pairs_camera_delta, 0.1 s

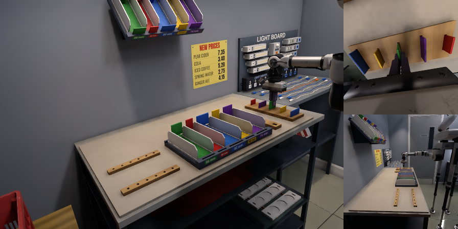R 542 -60 1210, 8 93 36, -55 -26 80, 4. Base. Camera 484, -9 -93 -36

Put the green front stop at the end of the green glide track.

position x=-13 y=-17 z=-19 grip=-4
